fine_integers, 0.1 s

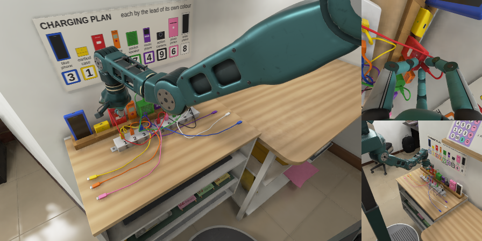R 656 161 120, 60 1 -80, 80 0 60, 19, tips 0 -17 153, 15 9 153, -15 9 153. Base. Camera 10 283 592, 61 -42 -67, -55 -83 1
65573,16059,11973,18452,18568,6276,1854,0,-1739,15280,1537,887,15267,-1522,878,15251,0,0,0

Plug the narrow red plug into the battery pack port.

65798,15980,12472,18368,18490,6367,1861,0,-1722,15278,1530,937,15265,-1528,893,15247,4,1,-1
